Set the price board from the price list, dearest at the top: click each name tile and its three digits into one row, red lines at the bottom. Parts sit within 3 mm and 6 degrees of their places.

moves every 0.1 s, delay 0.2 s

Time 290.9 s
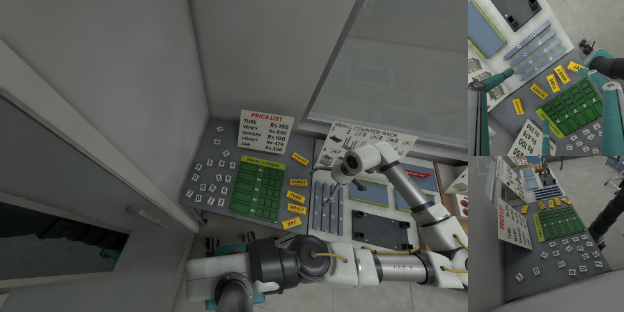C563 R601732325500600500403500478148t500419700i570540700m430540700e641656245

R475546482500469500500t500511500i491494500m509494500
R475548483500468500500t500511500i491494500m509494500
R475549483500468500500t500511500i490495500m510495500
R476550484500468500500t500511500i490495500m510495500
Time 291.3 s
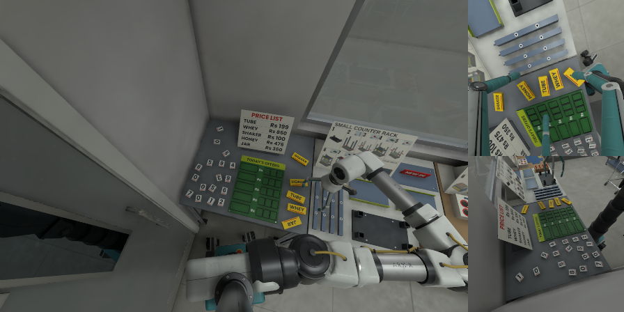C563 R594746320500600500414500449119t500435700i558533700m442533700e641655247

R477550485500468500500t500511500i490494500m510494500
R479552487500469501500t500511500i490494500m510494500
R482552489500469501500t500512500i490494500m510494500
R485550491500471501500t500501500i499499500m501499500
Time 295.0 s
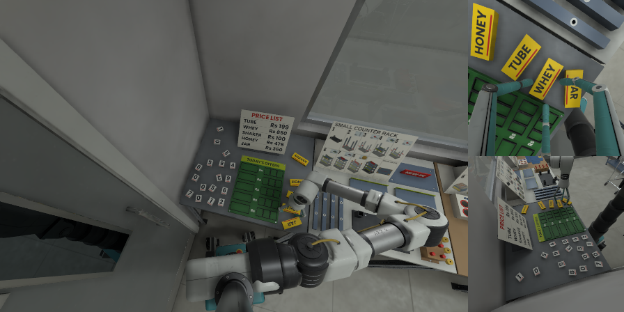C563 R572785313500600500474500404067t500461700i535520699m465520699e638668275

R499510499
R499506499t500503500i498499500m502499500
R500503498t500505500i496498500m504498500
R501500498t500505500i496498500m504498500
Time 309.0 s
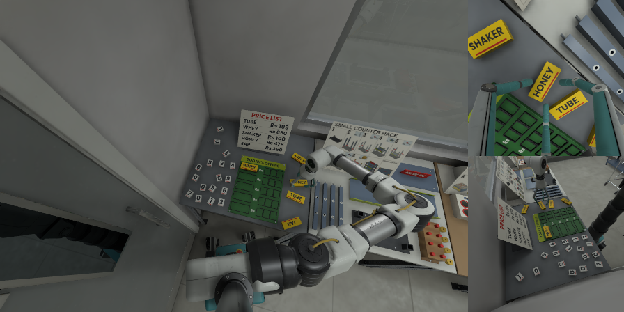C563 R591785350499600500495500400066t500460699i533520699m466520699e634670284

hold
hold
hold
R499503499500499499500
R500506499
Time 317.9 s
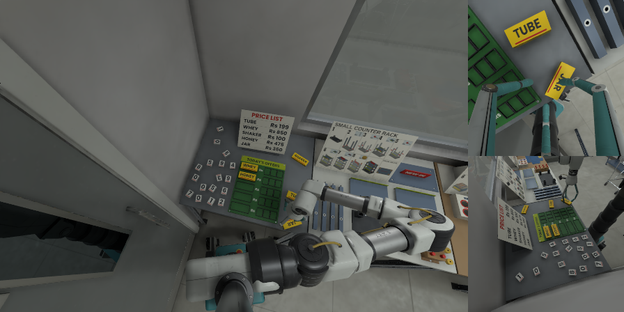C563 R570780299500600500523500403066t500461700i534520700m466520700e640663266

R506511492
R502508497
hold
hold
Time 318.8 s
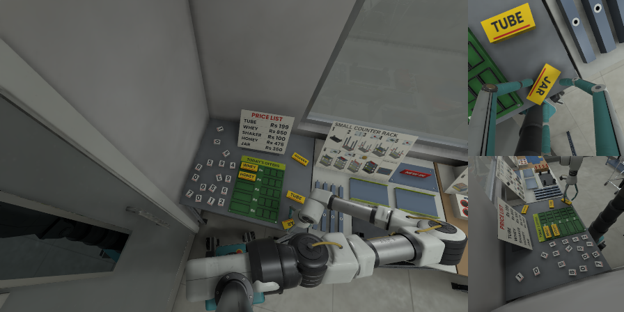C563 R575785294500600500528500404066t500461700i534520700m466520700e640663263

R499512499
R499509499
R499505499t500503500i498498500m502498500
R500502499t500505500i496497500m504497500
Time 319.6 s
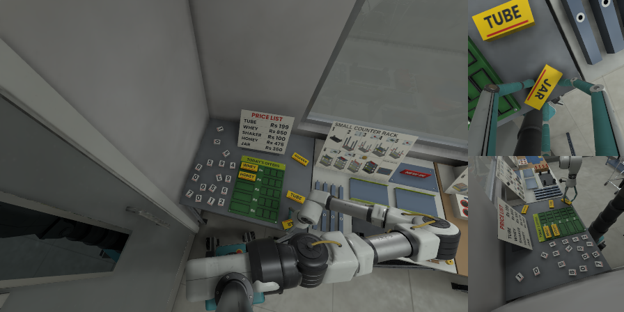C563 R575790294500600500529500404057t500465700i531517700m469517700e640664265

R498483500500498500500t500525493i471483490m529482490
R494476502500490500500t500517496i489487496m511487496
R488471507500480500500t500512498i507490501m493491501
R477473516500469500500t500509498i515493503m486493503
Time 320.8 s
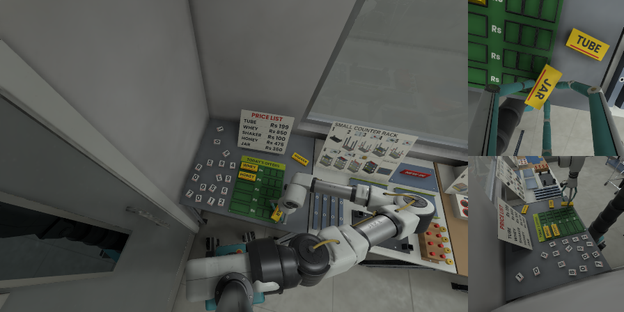C563 R555779310500600500590500457049t500466700i525516699m475517699e632672291

R458498533501454500500i502500500
R459498533501454500500i500499500m501499500e467504545
R460499533501454500500t500506499i496496499m504496499e466500543
R461499533500455500500t500508498i494495498m506495498e467500539
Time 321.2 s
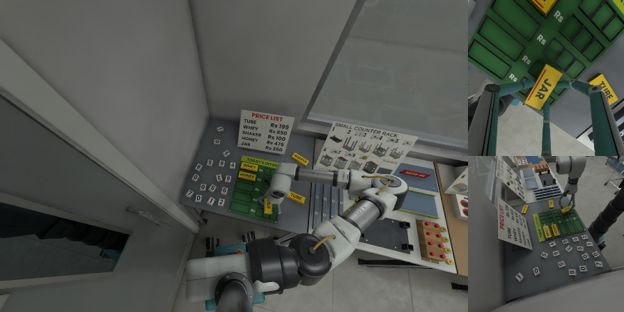C563 R542778321500600500600500505053t500466700i527517699m472517699e621675307

R461499533500455500500t500506499i496496499m505496499e466500536
R462499533500455500500t500506499e466500533
R463499534500454501500t500505499i498497500m502497500e465497531
R464499533500455501500t500504499i499498500m500498500e467499527
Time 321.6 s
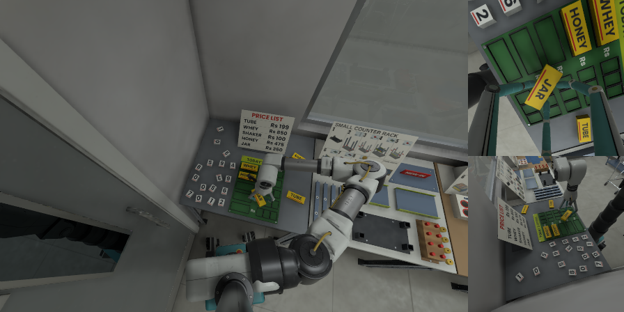C563 R530779331501600500585500552049t500467699i525516699m474517698e610675320

R466500533500457501500t500503500i500498500e468500524
R470502529501462500500m500498500e472501520
R475504525501467500500i501498500m500498500e476501516
R482507517501475500500i501499500m499499500
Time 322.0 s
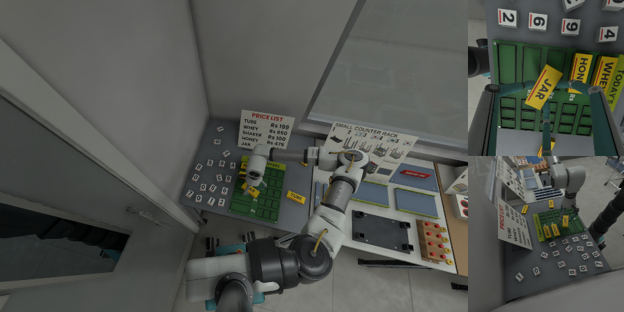C563 R519779342500600499552500586050t500467700i526517699m474517699e599675329

R489509510500482500500t500503499
R494508504
R498506502
Rt500502500
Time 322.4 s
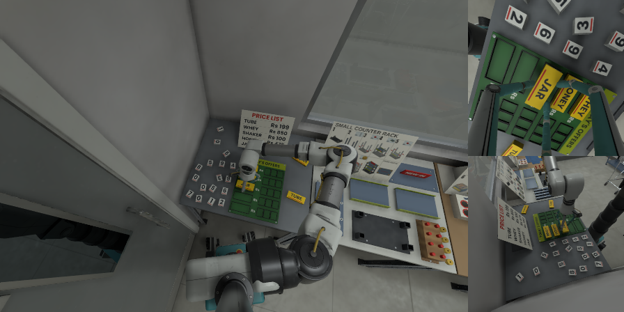C563 R514781348500600500527500596051t500467700i526517699m473517699e594676332

R499501499
hold
hold
hold
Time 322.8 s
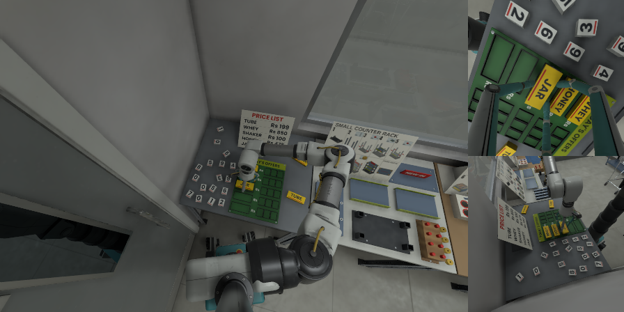C563 R514783348500600500524500597052t500467700i526517699m473517699e594676332

R501500499502500500500
R503502499503500500500i501499500
R503504499
R501506498
R500507498
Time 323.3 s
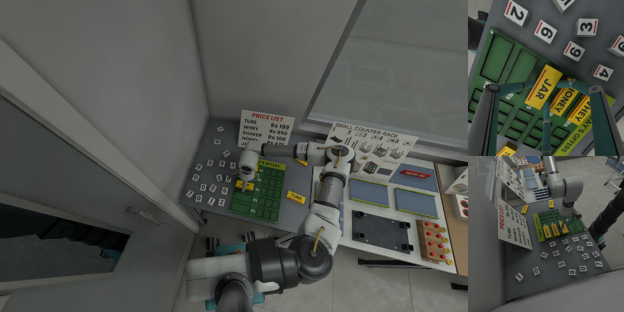C563 R514783348500600502524498597052t500467700i526517699m473517699e595676332

R499508499t500502500
R499506499t500501500i500499500m500499500
R499504499t500499500i501500500m499500500
Rt500499500i501501500m499501500
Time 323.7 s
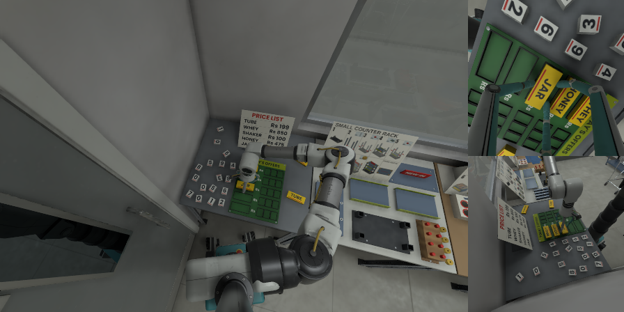C563 R515786348500600502524498597052t500466700i527517699m473517699e594678331

R499498499t500498500i502502500m498501500
R499491499t500497500i503502500m497502500
R499484498499500500500t500495500i505503500m495503500
R497485490i505502500m495502500
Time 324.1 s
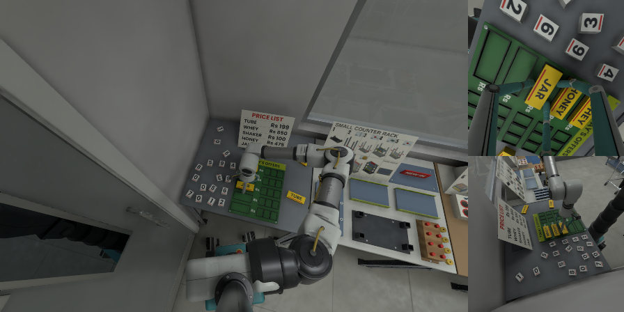C563 R515787348500600502524498597055t500465700i528518699m472518699e594678331

R494490481i504501500
R493497478498500500500
R494502482
R496508489
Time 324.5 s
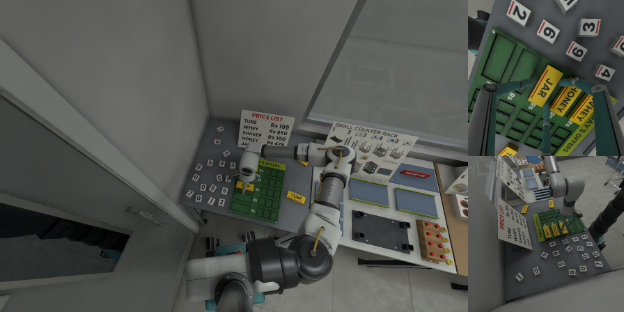C563 R514783345500600502524499597065t500460700i533520699m467520699e595677332

R498514494
R499517497
R499520498i501499501m500499501
R500520498i502500502
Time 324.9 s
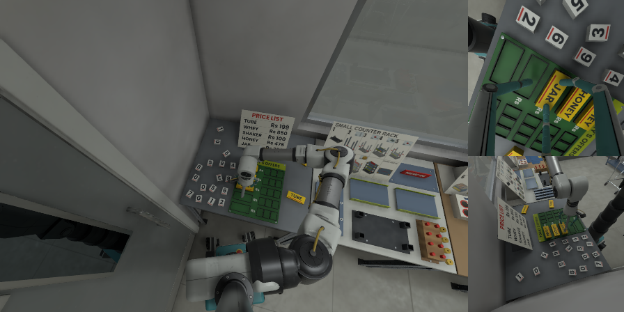C563 R513785342500600501524499597066t500460700i533520698m466520698e594678332

Ri503500503m501500503
hold
Ri505501504m502501504
Rm503501505
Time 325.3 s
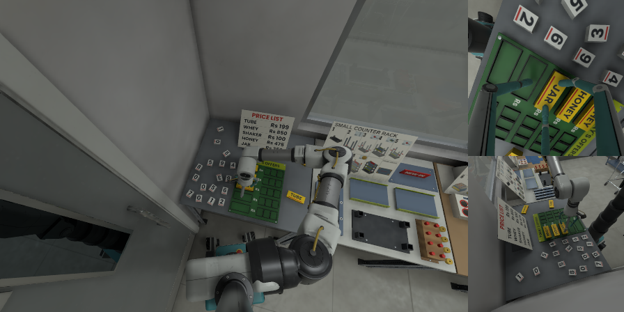C563 R512785344500600503524497597065t500460700i531519697m464519697e593679334

Ri506501505
R502517497i507502505m503501505
R502509497
R503501497i508502504m504502504
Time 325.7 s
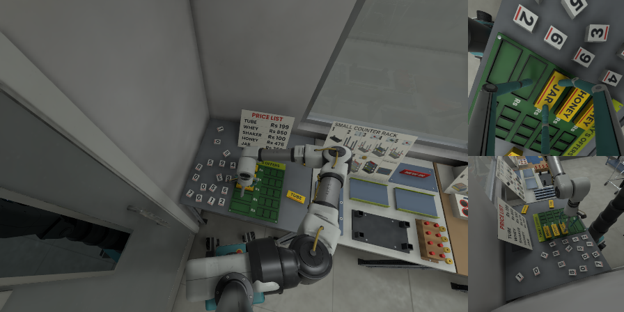C563 R512785344501600503524497597065t500460700i531519698m464519698e593678334

R507492497i508502504
R513486496497501501500
R527484495498502501500m499501501e532486482
R542485493499504500500i499500498m498499498e542483474
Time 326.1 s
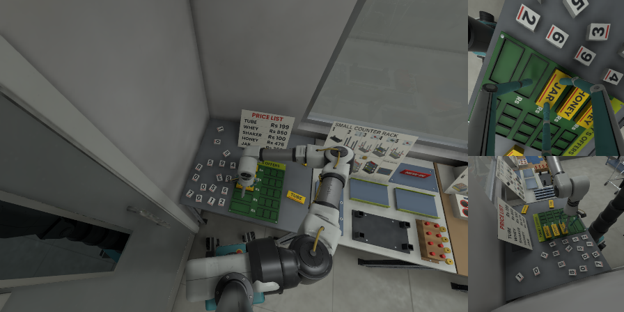C563 R514783342501600501524499597068t500460700i539521703m468521702e595677331

R556490491500504500500i496499497
R563495491500505500500i495499497
R567497490500505500500m499500499
R569499490500505500500m499500499
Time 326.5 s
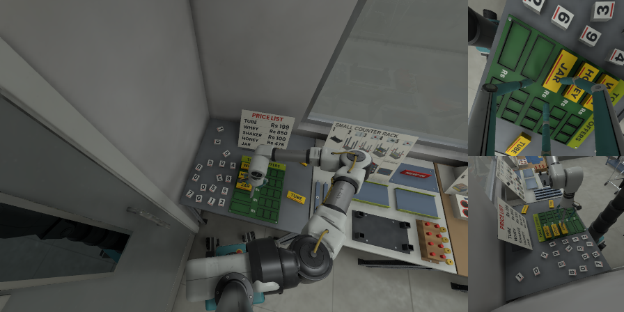C563 R530780340500600500528500596067t500460700i535520700m467520700e609672322

R569499490500505500500
R569499490500505499500
R569499490499505499500
R569499490499505499500
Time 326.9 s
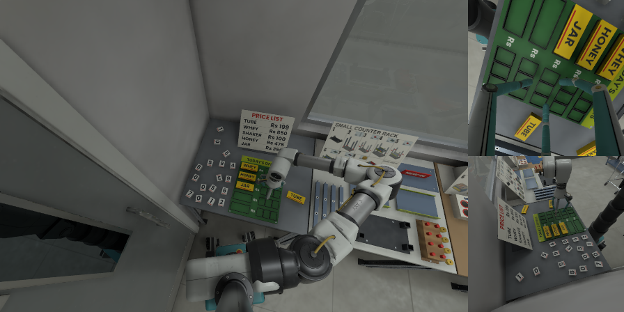C563 R551780337499600500534500594066t500460700i534520699m466520699e625669304

R567500491500505500500
R564501491500505500500
R556505492500504500500
R547509493500504499500
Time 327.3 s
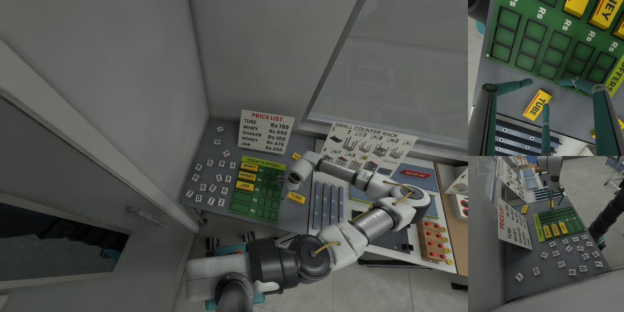C563 R572780335499600500539500592066t500460700i534520699m466520699e634667286

R532512495
R519513497
R509511498
R502508499
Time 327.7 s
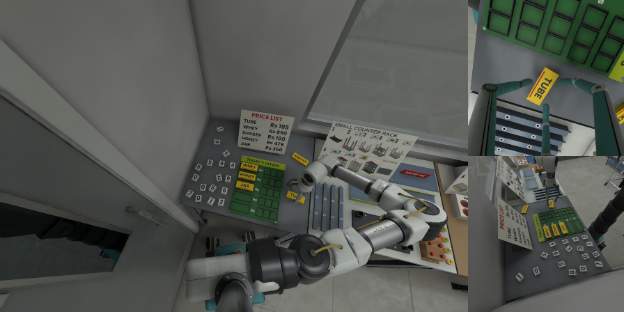C563 R585783333500600500542500591066t500460700i534520699m466520699e637666278

hold
R499501499500501500500
hold
hold
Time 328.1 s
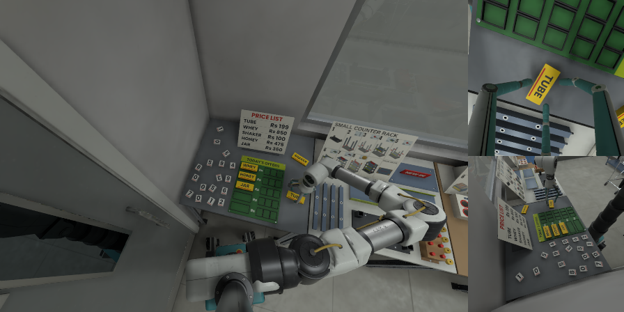C563 R586786333500600500542500591066t500460700i534520699m466520699e637666278

hold
R499504498
R499508498
R499511498
R499510498
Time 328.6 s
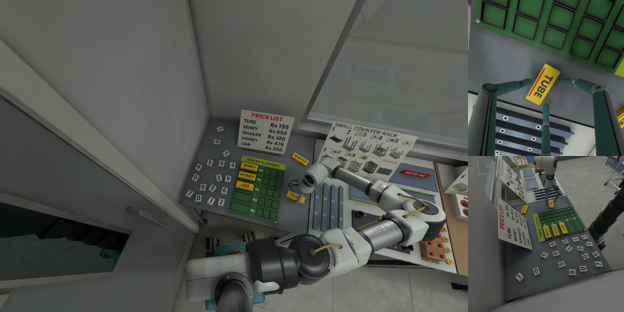C563 R586786333500600500543500590066t500460700i534520699m466520699e637666278

R499508498
R499505498t500503500i498499500m502499500
R498503499t500506500i496498500m504498500
R498500500
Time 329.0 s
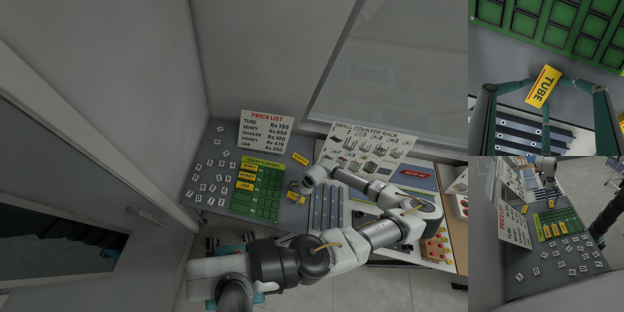C563 R586790333500600500543500590066t500460700i534520699m466520699e636667280

R498498500t500501500i499500500m501500500
R498495500t500512497i486492497m514492497
R498489500t500502500i498499500m502499500
R497483499t500508498i492494498m508494498
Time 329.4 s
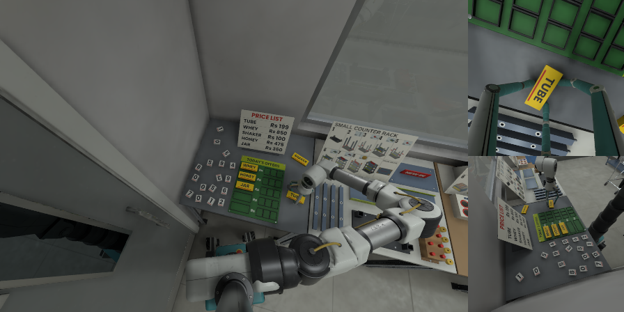C563 R585790333500600500543500590058t500465700i531518699m469518699e636667280

R492475499t500517496i485488495m515488495
R483469498500498500500t500516496i486488496m514489496
R466471499501497500500t500511498i494492498m506492498e497496510
R450478499500496500500t500508498i503495500m498494500e492498526
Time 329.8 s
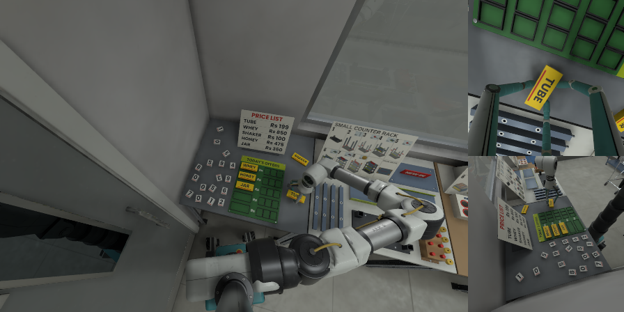C563 R584785333500600500543500590045t500468699i522515698m477516698e637666278

R438487499500495500500t500506499i506496501m495495501
R433493500500495500500t500504499i506497501m494496501
R431496499500495500500t500504500i506498501m494498501
R430498499500495500500t500503499i505499500m495499500
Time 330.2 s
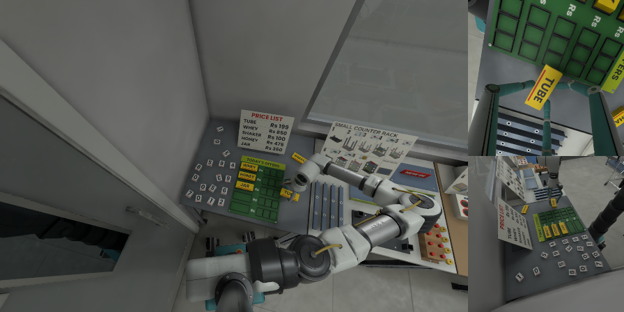C563 R569779333500600500539500592047t500467699i523516698m476516699e633666289

R430498499500495500500t500503500i504499500e463510557
R429499499500495500500t500502500i503499500m497499500e459509557
R430499499500495500500t500505499i496497499m504497499e455509555
R430499499500495500500t500510498i490494498m510494498
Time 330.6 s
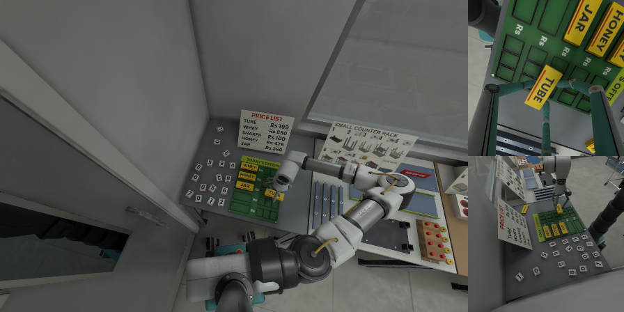C563 R548778333500600500533500594052t500466699i528517699m472516699e621670308

R432499499500495501500t500513497i487492497m513492497
R435499498500495501500t500511498i491493498m509493498
R442502498501496501500t500509498i498494499m503494499
R451504498501496501500t500507499i501495500m499495500
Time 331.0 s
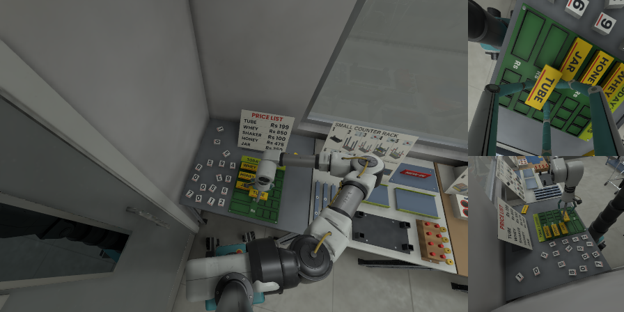C563 R527778333500600500528500596045t500468699i522516698m477516698e606673324

R464507499t500506499i503496500m497496500
R477509499t500505499i504497500m496497500
R488509499500499500500t500504499i504498500
R495506499t500504500i504498501m496498501
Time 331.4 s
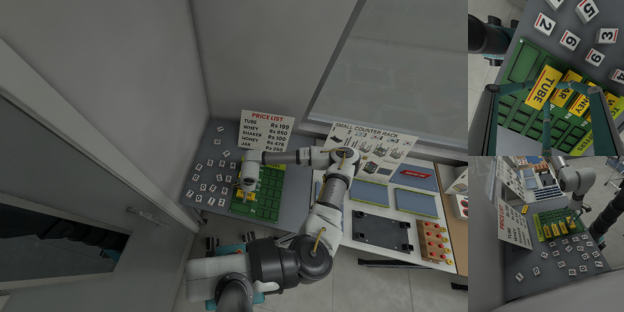C563 R512780333500600500525500597047t500467699i524516699m476516699e595677331

R497503499t500504500
Ri503498501m497499501
Rt500503500i501499500m499499500
hold
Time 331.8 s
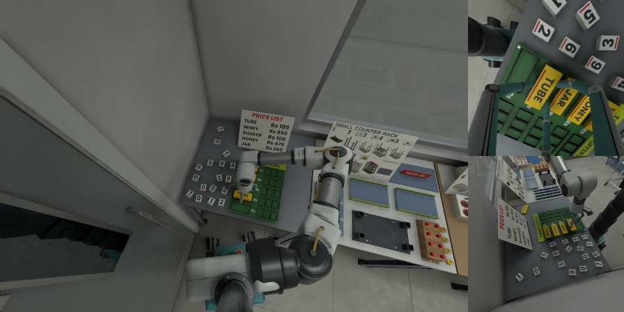C563 R510782333500600500524500597051t500467700i527517699m474517700e593678332

hold
R501503499
R501506500i501499500
R501510500m499499500
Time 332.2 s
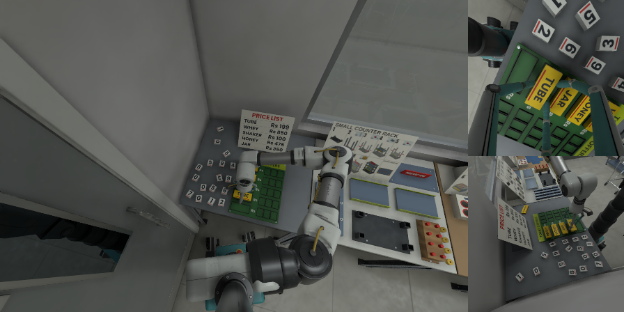C563 R510782333500600500524500597051t500467700i527517699m473517699e593678332

R500510499t500502500
R499509499t500501500i500499500m500499500
Rt500499500i501500500m499500500
Rt500499500i501501500m499501500
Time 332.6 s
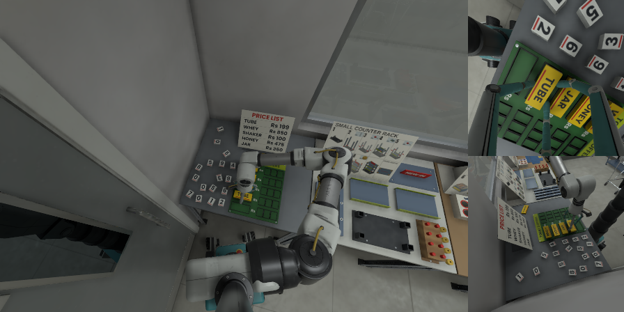C563 R511786333500600500524500597052t500466700i527517699m473517699e593680332

R500498499t500498500i502501500m498501500
R500490499t500498500i503502500m497502500
R499484497t500495500i505503500m494503500
R496485489500501499500i505502500e501491502
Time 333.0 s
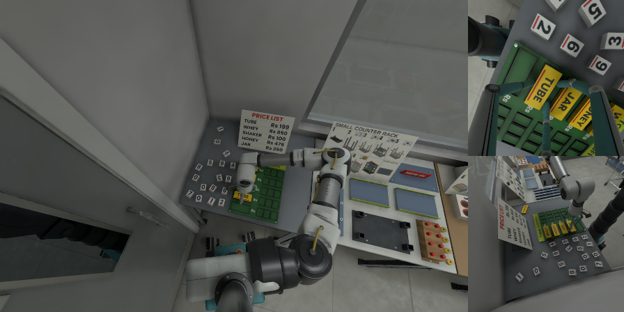C563 R511786333500600500524500597055t500464700i528518699m472518700e593680332

R494491481t500498499i504501500m496501500
R493497478
R494502482
R497508488
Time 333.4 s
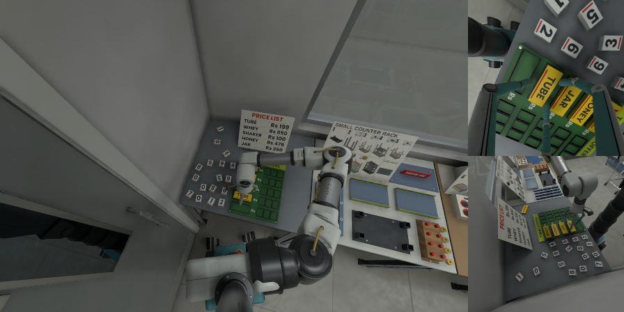C563 R510783330500600500525500597065t500460700i533520699m466520699e592679333

R498514493
R499517496
R500520497
R500520498
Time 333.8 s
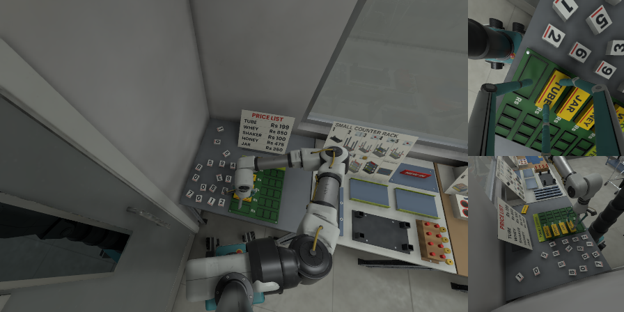C563 R509785327500600501525499597066t500461699i533520698m465520699e591680333

Ri503500502
Ri504500503m503500503
Ri504500504m504500504
Ri505500505
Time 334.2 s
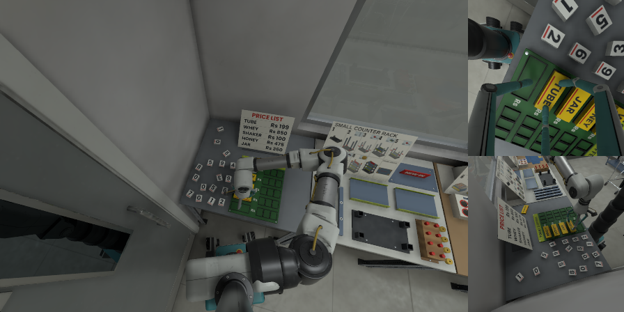C563 R509785329501600503525497597066t500461699i532520696m463520697e590681335

Ri505500506m504500505
R502516497i506501506m505500505
R502508497
R503499498i507501505m505500504
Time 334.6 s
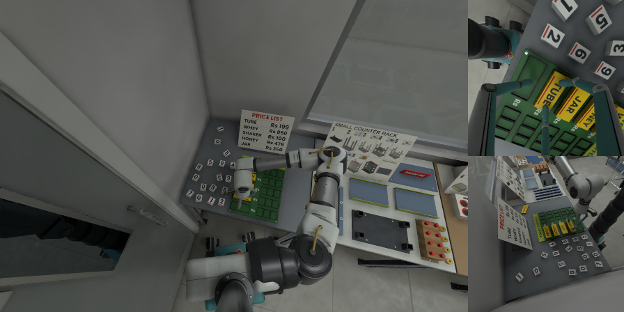C563 R509785329501600503525497597065t500461699i532519698m464519698e590681335

R508492501i507501504m505500503
R515486506497502501500
R529485512498504501500i504501501m501501500
R543486518499505500500i498500498m497500498
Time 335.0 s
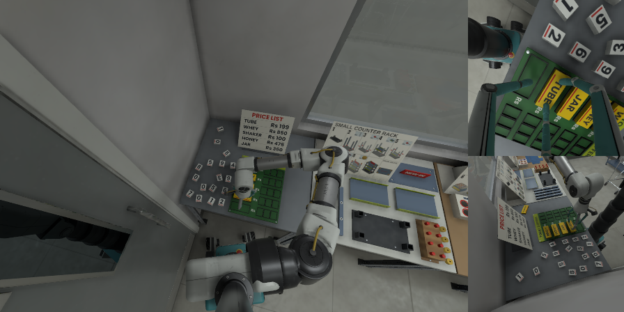C563 R510783328501600501525499597066t500461699i537519703m469520702e593679332

R555491524499506500500i496500497m496500497
R562495528500507500500i496500497m497500498
R565497531500507500500e549484459
R566498532500508500500e543485460
